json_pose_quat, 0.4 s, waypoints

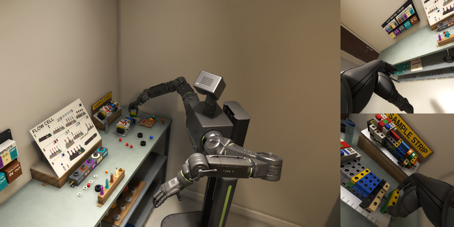R 372 -701 72, 1 0 -100, 84 -54 0, 26, tips 13 12 104, 13 63 105, 5 38 53, -9 36 47, -18 35 42. L 362 465 351, 0 0 -100, -100 0 0, 81, tips 13 10 103, 18 -89 104, 3 -90 105, -11 -90 102, -24 -88 86. Base. Camera 589 1232 1193, -22 -84 -49, -97 21 8
{"right": {"position": [0.372, -0.701, 0.072], "rotation": [0.001, 0.877, 0.480, 0.003], "gripper": 0.026, "thumb": [0.013, 0.012, 0.104], "index": [0.013, 0.063, 0.105], "middle": [0.005, 0.038, 0.053], "ring": [-0.009, 0.036, 0.047], "little": [-0.018, 0.035, 0.042]}, "left": {"position": [0.362, 0.465, 0.351], "rotation": [0.001, 0.707, -0.707, -0.001], "gripper": 0.081, "thumb": [0.013, 0.010, 0.103], "index": [0.018, -0.089, 0.104], "middle": [0.003, -0.090, 0.105], "ring": [-0.011, -0.090, 0.102], "little": [-0.024, -0.088, 0.086]}, "base": [0.000, 0.000, 0.000]}

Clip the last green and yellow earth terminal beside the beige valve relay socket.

{"right": {"position": [0.377, -0.693, 0.067], "rotation": [0.003, 0.884, 0.468, 0.006], "gripper": 0.011, "thumb": [0.014, 0.031, 0.101], "index": [0.014, 0.046, 0.101], "middle": [0.005, 0.037, 0.053], "ring": [-0.009, 0.035, 0.047]}}
